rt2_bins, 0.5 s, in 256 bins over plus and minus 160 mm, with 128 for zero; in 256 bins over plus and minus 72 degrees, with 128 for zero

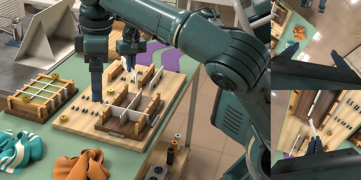R 364 -495 151, 0 -1 -100, 95 31 -1, 4. L 469 117 447, 0 0 -100, 0 100 0, 110. Base. Camera 438 844 867, -6 -85 -52, -100 5 3

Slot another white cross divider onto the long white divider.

0 122 184 128 128 128 165 255 128 128 128 128 128 128 0 128 128 128
